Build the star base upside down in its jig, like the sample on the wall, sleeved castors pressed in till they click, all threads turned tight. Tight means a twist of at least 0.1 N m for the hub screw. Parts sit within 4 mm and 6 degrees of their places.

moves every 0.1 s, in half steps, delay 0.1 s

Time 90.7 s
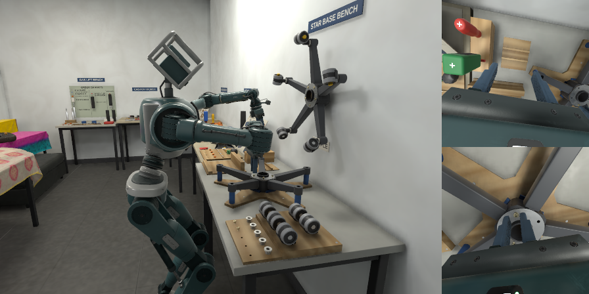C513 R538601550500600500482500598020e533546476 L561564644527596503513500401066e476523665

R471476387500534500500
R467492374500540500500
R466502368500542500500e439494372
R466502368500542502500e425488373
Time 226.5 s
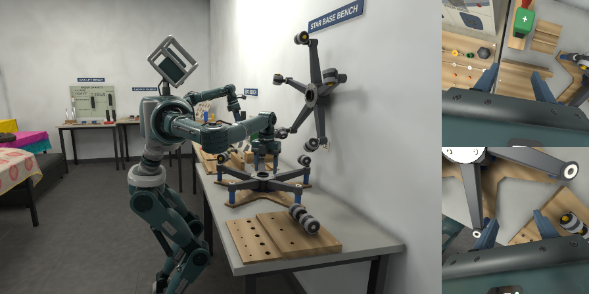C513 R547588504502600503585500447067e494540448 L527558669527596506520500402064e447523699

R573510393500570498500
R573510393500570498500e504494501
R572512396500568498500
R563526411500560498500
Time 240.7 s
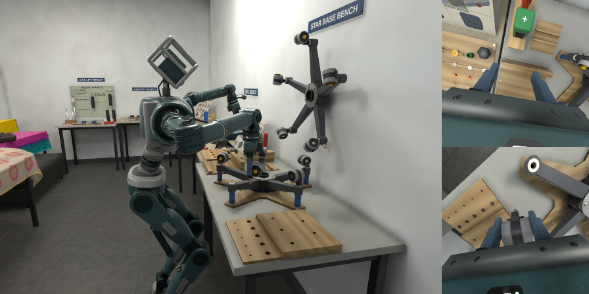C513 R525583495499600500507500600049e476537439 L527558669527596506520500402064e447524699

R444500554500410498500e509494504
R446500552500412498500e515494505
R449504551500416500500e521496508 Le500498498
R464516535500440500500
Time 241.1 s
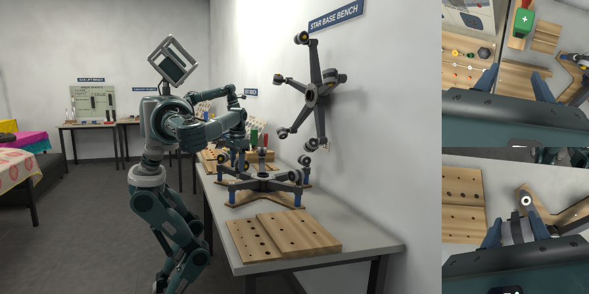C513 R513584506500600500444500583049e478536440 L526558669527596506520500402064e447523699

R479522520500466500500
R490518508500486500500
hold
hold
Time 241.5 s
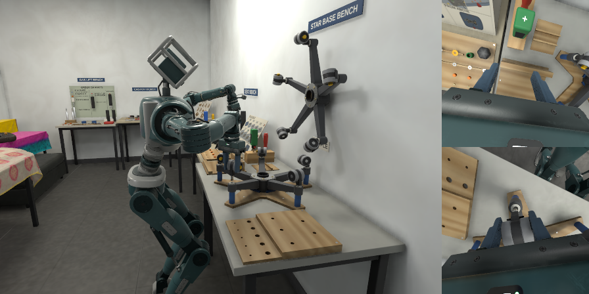C513 R509587510500600500426500568049e480537441 L527558669527596506520500402064e447524699

R500500500500500500500
hold
R500504498
R500508498502500500500
R500508498
R500508500
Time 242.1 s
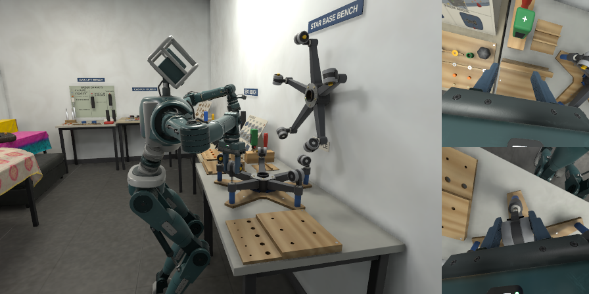C513 R509588510500600501426499567049e480537441 L527558669527596506520500402064e447524699

R500510500
R500514500
hold
hold
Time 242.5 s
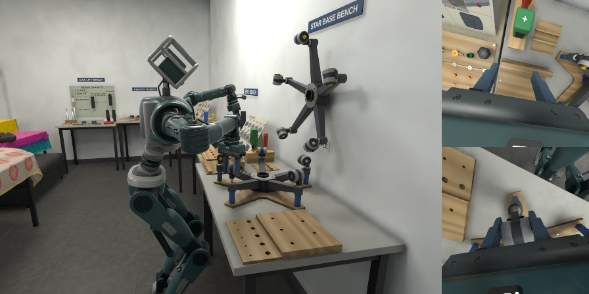C513 R509591510500600501426499568049e479538441 L527558669527596506520500402064e447524699

hold
R500506500
R500514500
R500518500
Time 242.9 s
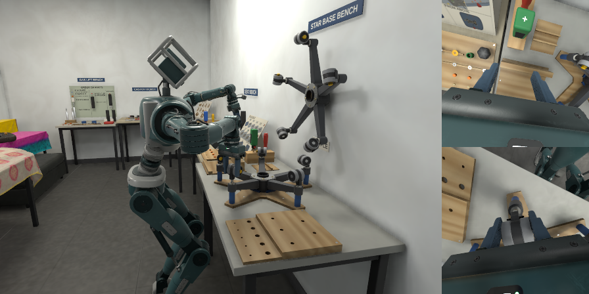C513 R509592510500600501426499568049e479538441 L527558669527596506520500402064e447524699

R500518500
R500518500
R500518500
R500526500
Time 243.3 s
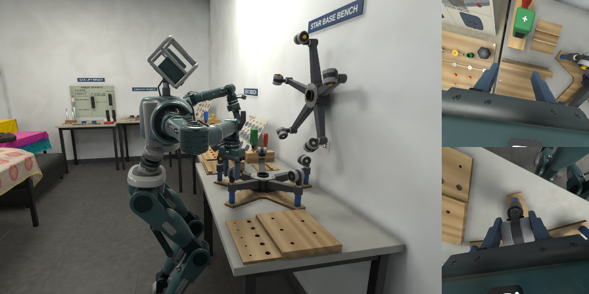C513 R509595510500600501426500568049e479538441 L526558669527596506520500402064e447523699

R500536500
R500542500
R500548500500500502500
R498548500
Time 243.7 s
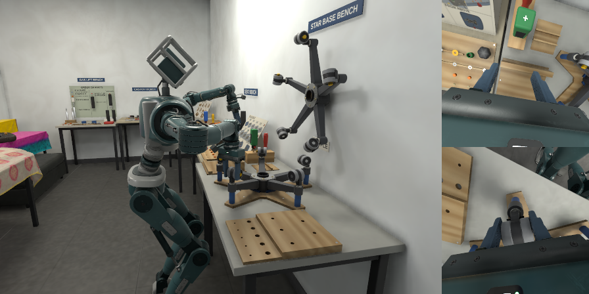C513 R509596510502600502426500568050e479538441 L526558669527596506520500402064e447523699

R498540500
R498522498
R498504498
R498490498
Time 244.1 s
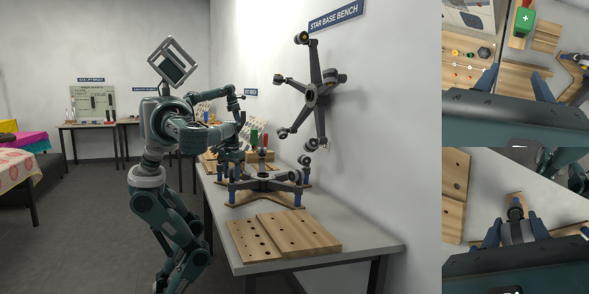C513 R510597510502600502426500568050e479539441 L526558669527596506520500402064e447524699

R498476500
R496476499
hold
hold
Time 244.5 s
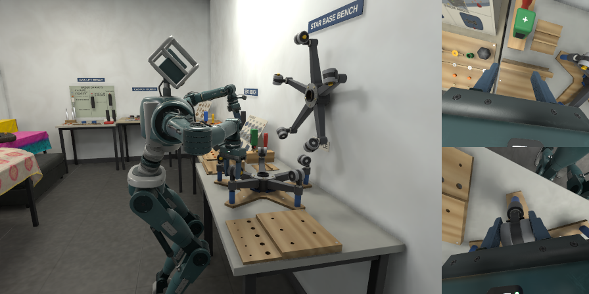C513 R510594511499600500426500568049e481539442 L527558670527596506520500402064e447524699

hold
hold
hold
R493498494
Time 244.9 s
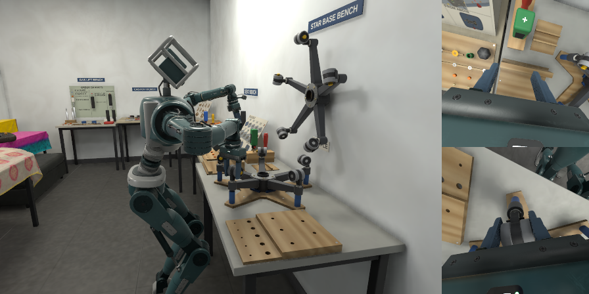C513 R510595511500600500426500568049e481539442 L527558669527596506520500402064e447523699

R493506494502500498518
hold
R498500500
hold
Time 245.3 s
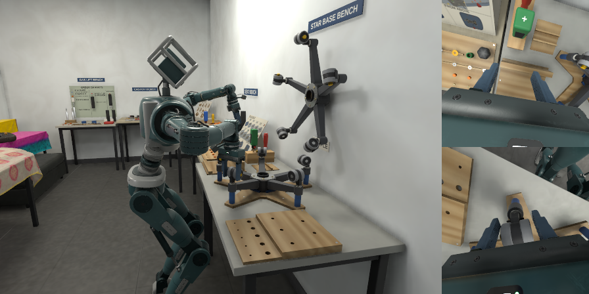C513 R509595510500600501426500568066e479539441 L526558669527596506520500402064e447523699

R502498500
R500482500
R500460500
R501438496
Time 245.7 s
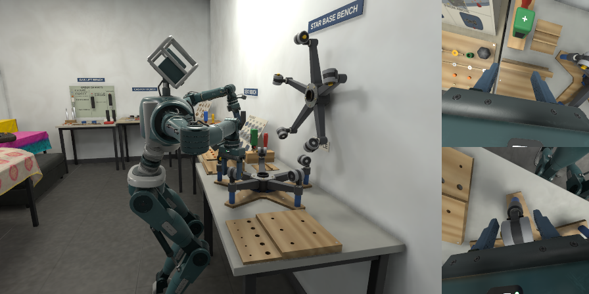C513 R509593510500600501426500568067e479538441 L527558669527596506520500402064e447524699

R505426487500504500500
R518440453500520500500
R529462416500534502500
R536476393500542502500
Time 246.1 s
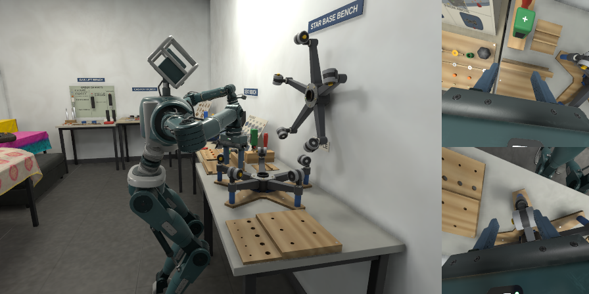C513 R512580504500600501433500574067e476536440 L527558669527596506520500402064e447524699

R539480390500542500500
R538480395500542500500
R534482405498538500500
R527486428498528500500e482502496
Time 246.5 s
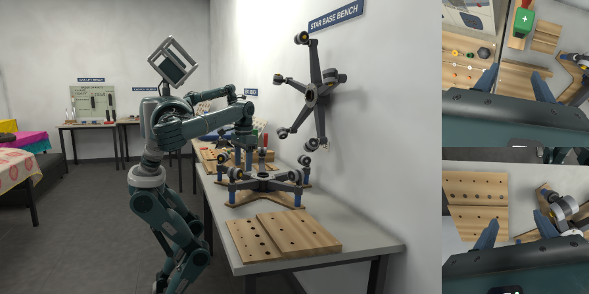C513 R520575481500600501459499591067e462535436 L527558669527596506520500402064e447524699

R518492453498518500500e493506496
R509496475498510500500
hold
R500500500500500500500
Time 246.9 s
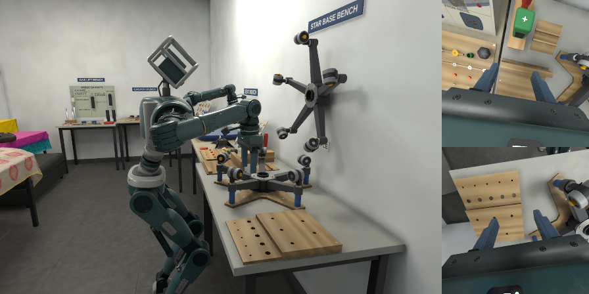C513 R523573472500600501470500595067e459535436 L527558669527596506520500402064e447524699

hold
hold
hold
hold
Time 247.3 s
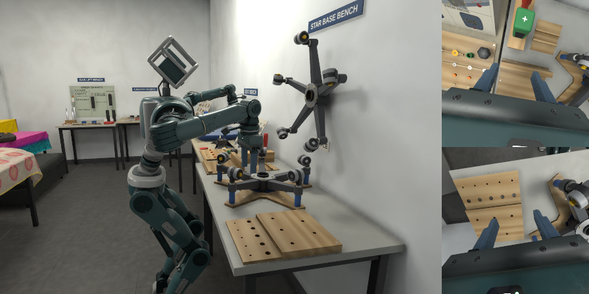C513 R523573472500600501470499595067e459535436 L527558669527596506520500402064e447524699

hold
hold
hold
hold
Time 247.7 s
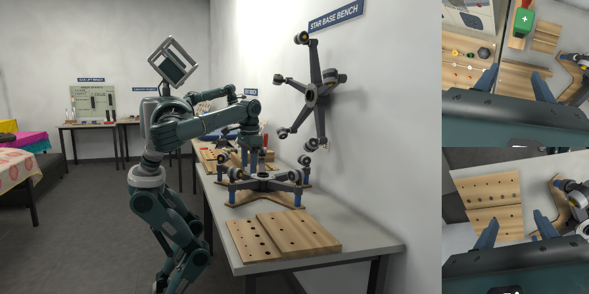C513 R523573472500600501470499595067e459535436 L527558669527596506520500402064e447524699

done
